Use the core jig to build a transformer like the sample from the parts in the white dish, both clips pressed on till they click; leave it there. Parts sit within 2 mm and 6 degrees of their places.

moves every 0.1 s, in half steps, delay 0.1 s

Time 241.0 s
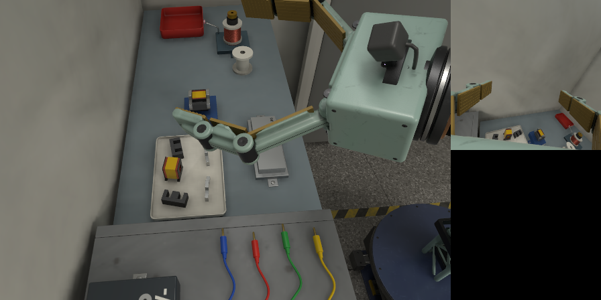C552 R494567340414516548544474586176e599441316

hold
B495500500
B483500500
B468500500
B457500500
B453500500
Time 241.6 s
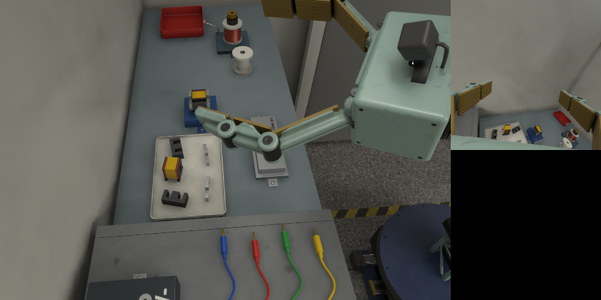C552 R503567341414516549544474586176e605441316

B458500500
B469500500
B486500500
hold
hold
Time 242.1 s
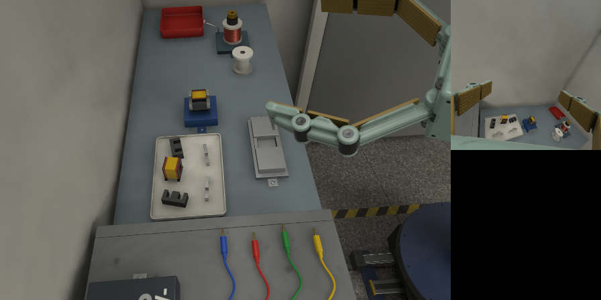C552 R520567342414516548543475586176e624440317

R497506503494504499460 B499500500
R493512506487510499460
R485526509476518496460
R474540510463524495460
R469548517450532494460
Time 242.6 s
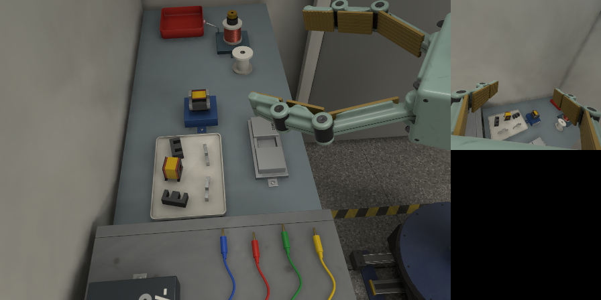C552 R517571343419524554552485584143e624441317

R464554517441538494460
R462556516434538495460
R462556516434536497460
R465554520432536501461
R464556517431536503500
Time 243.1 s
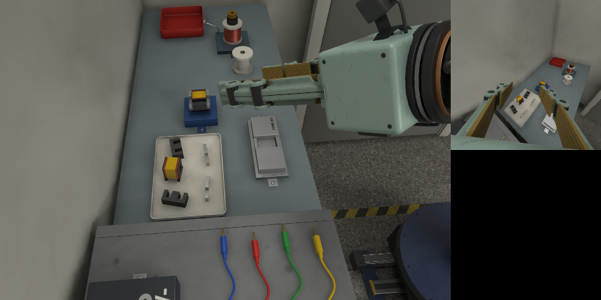C552 R506588348443561555580529552064e619441326

R463554519431536503500
R463554519432536505500
R463556519433536508500
R463556519432538510500
R463556521433538512500
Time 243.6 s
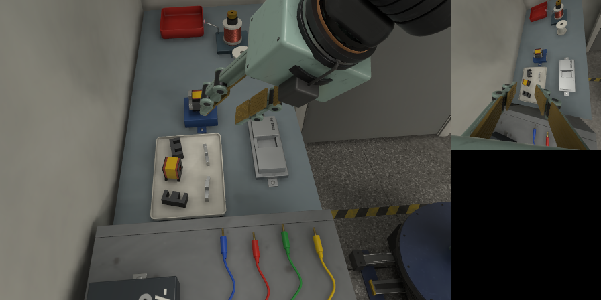C552 R497602352454583532588548501054e613443339

R463558521437540514500
R465556520441538515500
R468554519446536513500
R473546517453532512500
R476542514462528512500
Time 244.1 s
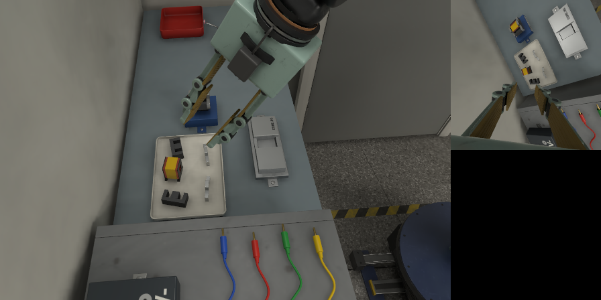C552 R486616356450587504571543444054e603449354

R479538513468526512500
R481540513470526513500
R474548515467532516500
R468558519461542518500
R460568522460548522500
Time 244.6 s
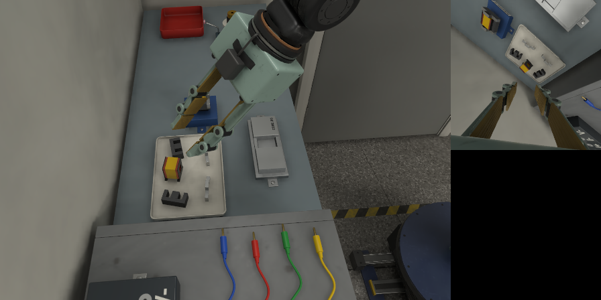C552 R477629361438578493541525412054e590461364

R455574522460550526500
R457574523468550528500
R464568521478544525500
R474554515486534522500
R482542512493526516500
